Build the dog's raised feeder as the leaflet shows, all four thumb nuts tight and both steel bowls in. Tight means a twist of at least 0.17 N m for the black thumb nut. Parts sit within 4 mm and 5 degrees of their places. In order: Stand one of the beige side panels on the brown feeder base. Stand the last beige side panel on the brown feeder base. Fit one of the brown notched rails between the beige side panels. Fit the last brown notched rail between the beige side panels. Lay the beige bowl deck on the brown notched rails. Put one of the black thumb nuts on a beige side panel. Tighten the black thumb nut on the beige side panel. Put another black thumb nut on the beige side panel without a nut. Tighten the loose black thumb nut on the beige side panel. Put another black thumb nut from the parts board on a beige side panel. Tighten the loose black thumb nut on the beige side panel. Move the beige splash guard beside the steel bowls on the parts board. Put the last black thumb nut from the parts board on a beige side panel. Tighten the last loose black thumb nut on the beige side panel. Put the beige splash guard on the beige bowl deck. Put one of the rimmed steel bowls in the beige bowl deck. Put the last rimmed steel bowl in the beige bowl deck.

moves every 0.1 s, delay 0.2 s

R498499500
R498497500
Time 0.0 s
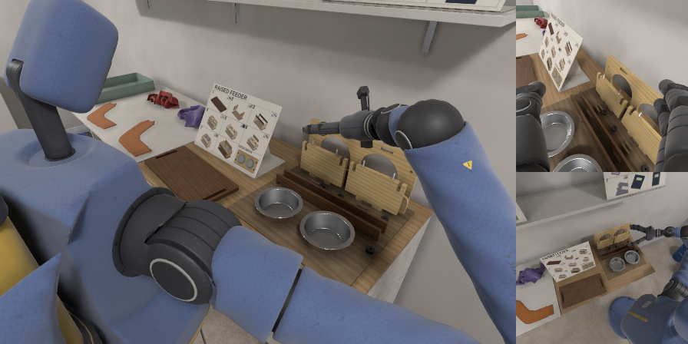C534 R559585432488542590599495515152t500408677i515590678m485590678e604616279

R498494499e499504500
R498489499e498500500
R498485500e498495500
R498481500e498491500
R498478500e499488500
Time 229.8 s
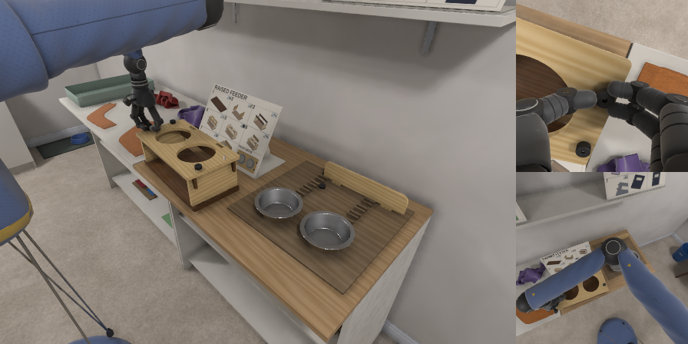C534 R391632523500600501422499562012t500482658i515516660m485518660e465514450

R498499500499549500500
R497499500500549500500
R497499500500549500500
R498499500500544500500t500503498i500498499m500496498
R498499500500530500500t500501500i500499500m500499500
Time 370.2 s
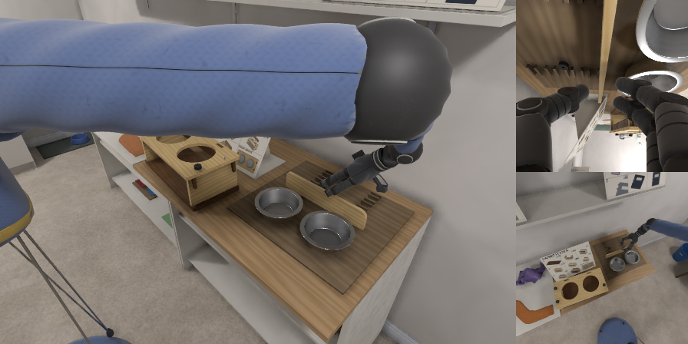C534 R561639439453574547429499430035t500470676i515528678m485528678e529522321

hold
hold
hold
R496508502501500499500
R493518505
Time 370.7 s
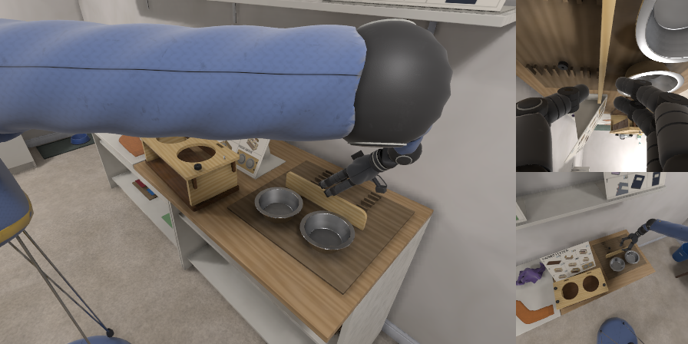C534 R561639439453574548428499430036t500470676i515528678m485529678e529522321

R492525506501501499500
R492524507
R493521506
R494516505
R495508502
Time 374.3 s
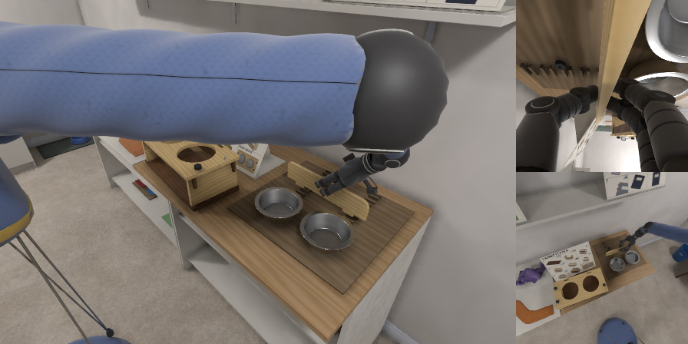C534 R557641443454574549428501431004t500486675i515512678m485512677e529523320

hold
hold
hold
hold
R498504500499498502500
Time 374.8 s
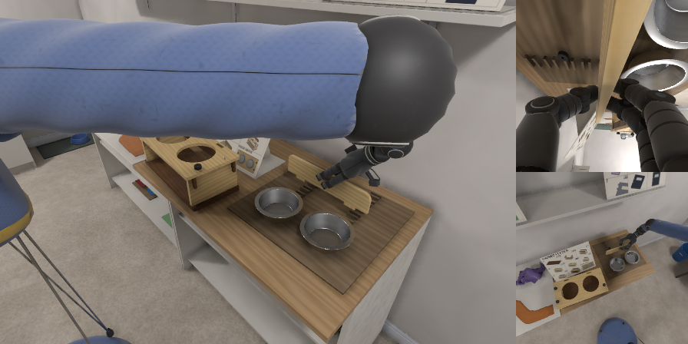C534 R557636443454574549428501431004t500486675i515512678m485512677e529521319

R498512500498496503500
R498519501498497502500
R499522500
R499519499
R498515498
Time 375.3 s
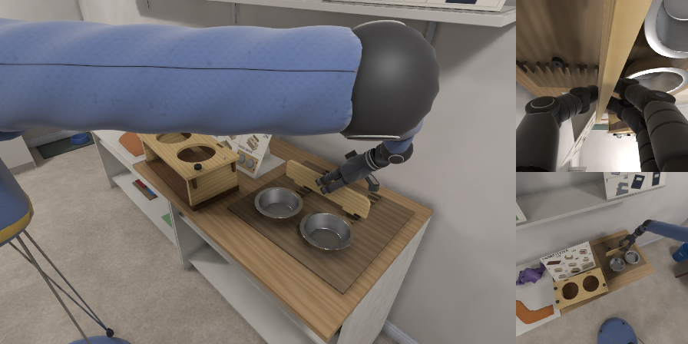C534 R557642443450574545431497428004t500486675i515512678m485512677e529523326

R499508499
hold
hold
hold
R498499499499500499500
R498500500
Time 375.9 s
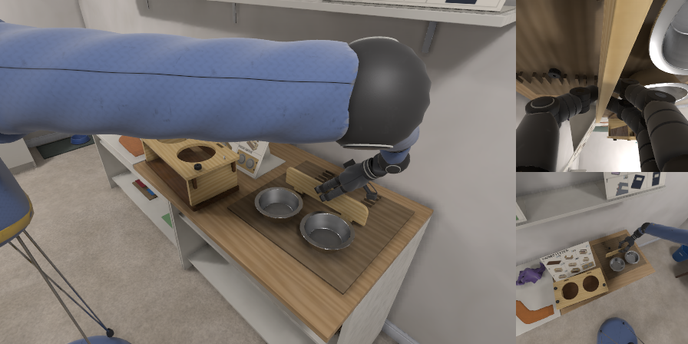C534 R557649443450574545431497428004t500486675i515512678m485512677e530527328

R499500500
R499501500
R499501499
R498501500
R498501500
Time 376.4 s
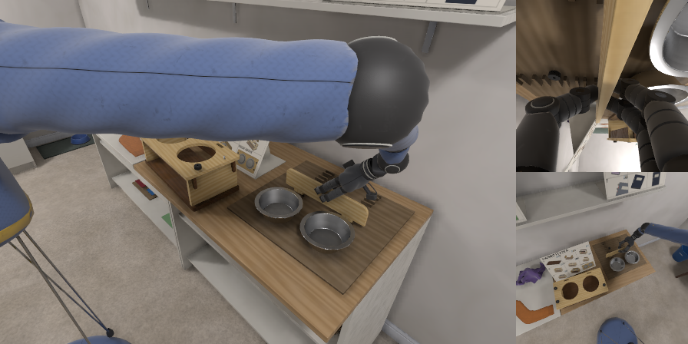C534 R557650443450574545431497428004t500486675i515512678m485512677e530527328

R498502500
hold
hold
hold
R499500499
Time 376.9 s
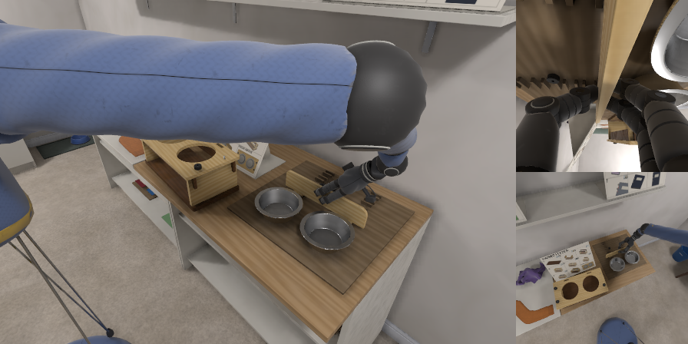C534 R557652443450574545431497428004t500486675i515512678m485512677e530528329

R499502499500501500500
R499503500
R498502500t500517493i500486494m500486495
R498500500t500506498i500495498m500495498
Rt500499500i500501500m500501500
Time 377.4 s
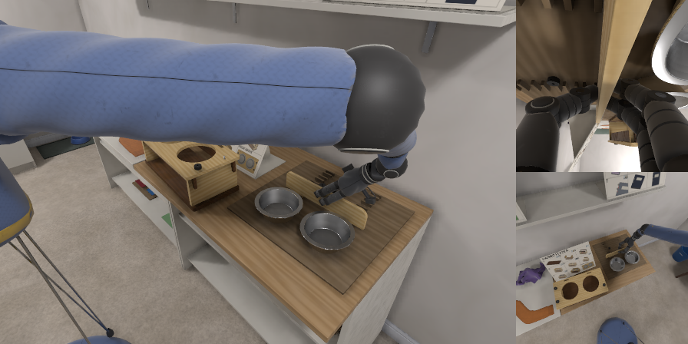C534 R557653443451574545430497429004t500486675i515512678m485512677e530529329

Rt500498500i500502500m500502500
Rt500497500i500503500m500503500
Rt500496500i500504500m500504500
Rt500490500i500510500m500510500
Rt500493500
Rt500495500i500506500m500506500
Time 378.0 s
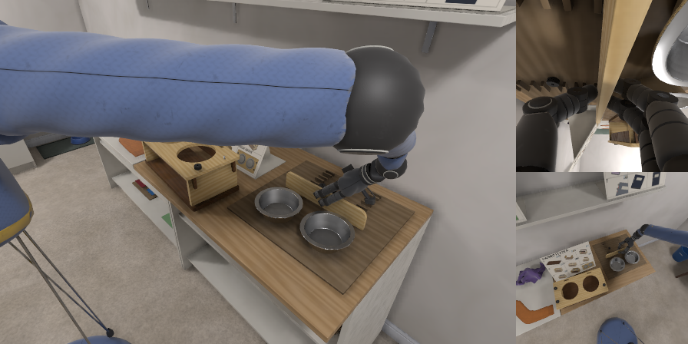C534 R557653443451574545430497429011t500482676i515516678m485516678e529529329

hold
Rm500501500
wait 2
R502486496
R505473493
R506469491
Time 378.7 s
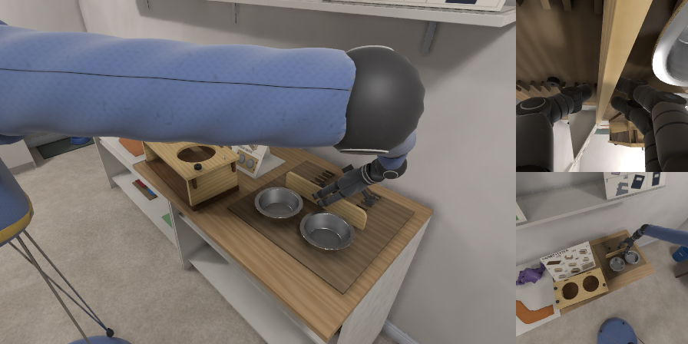C534 R557653443451574545430497429027t500475676i515524678m485524678e530529329

R505474493
R503484496
hold
hold
hold
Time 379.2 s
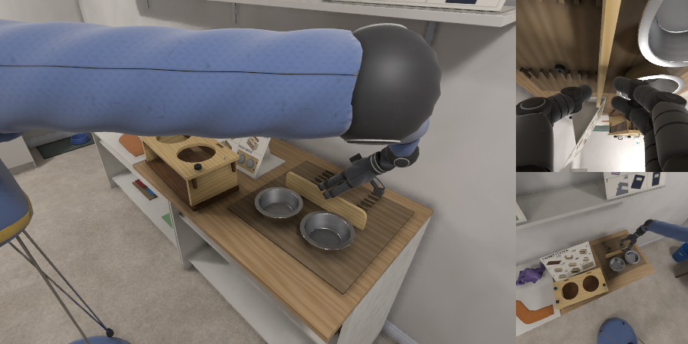C534 R560642440451574546430497429027t500475676i515524678m485525678e529523325

Rt500499501i500501500
Rt500490504i500510503m500509503
Rt500469507i500527505m500527505
Rt500451504i500549503m500549503
Rt500449497i500551498m500551498
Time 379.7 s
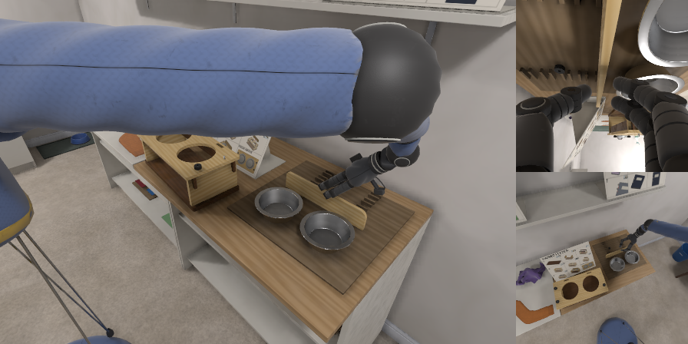C534 R560642440451574545430497429031t500472677i515526679m485526679e529523325

Rt500464494i500536496m500536496
Ri500522495m500522495
Rt500490497m500511497
Rt500494498
hold
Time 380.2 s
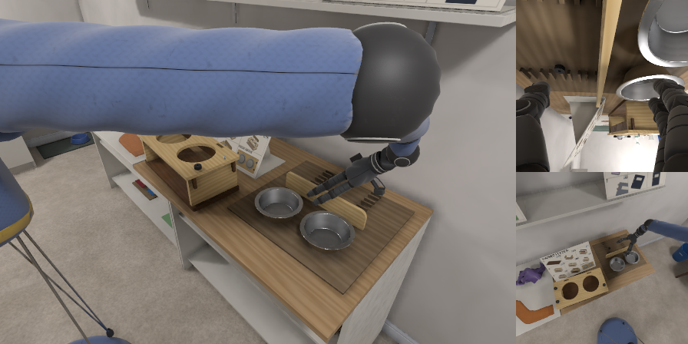C534 R560642440451574545430497429150t500412678i515585680m485585680e529523325

R498497500t500504500i500496500m500496500
R498494504498499497500t500513500i500488500m500488500
R499490508496498495500t500513500m500488500
R499488512496498494500t500511500i500490500m500489500
R499490511496498493500t500508500i500490500m500489500
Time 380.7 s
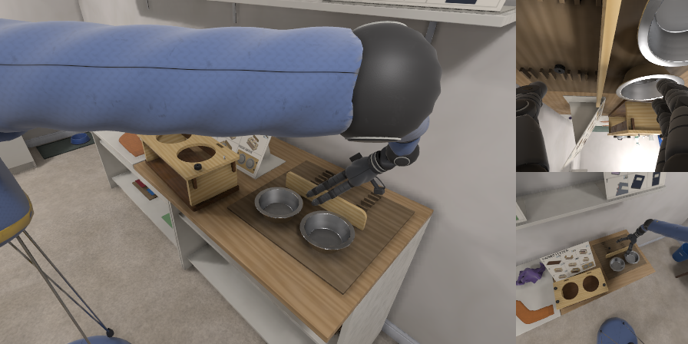C534 R560641441452575544430497428149t500413677i515584679m485585679e529522325

R499492511495498493500t500506500i500489500m500489500
R499493511495498493500t500506500i500489500m500489500e500495521
R500495512495498493500t500506500i500490500m500489500e500498522
R500497512495498493500t500507500i500489500m500489500
R499497513495498493500t500508500i500489500m500489500
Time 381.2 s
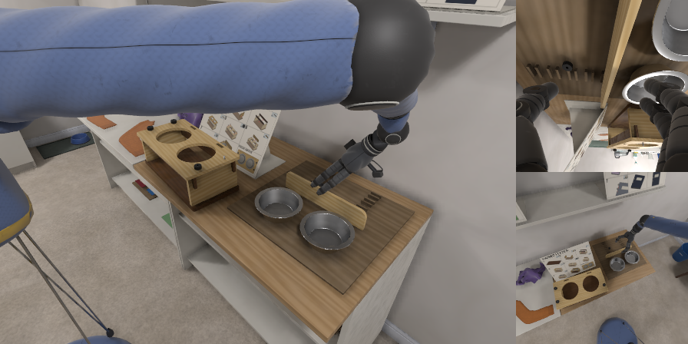C534 R561637447459584537433500426117t500427677i515567679m485567678e529516333

R499498512495498493500t500509500i500489500m500489500e499500523
R499499513496498493500t500509500i500489500m500489498e498503524
R500501513495498494500t500509500i500489495m500488493e499504526
R500502514495498494500t500509499i500488489m500488487e497502530
R499503513495498493500t500509499i500488483m500487484e496499529
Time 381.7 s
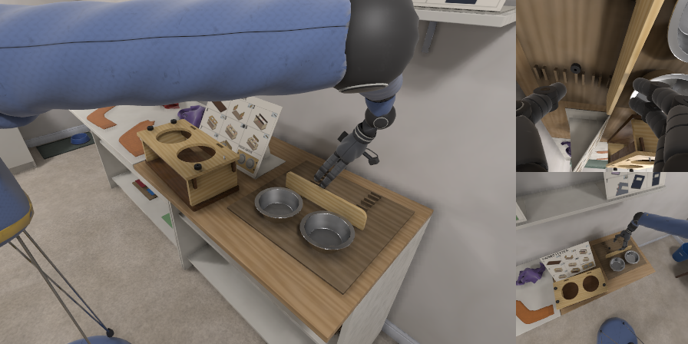C534 R562637453469591528435501424089t500439677i515551678m485550678e529514342

R500500514496498493500t500510497i500489487m500489489e496495528
R499502513495498493500t500512490i500490492m500495494e496500528
R499504513495498493500t500512485i500497497m500498498e495503530
R500503513495498493500t500512485i500496499m500497499e495505529
R500503513495498494500t500510491m500497500e495506528
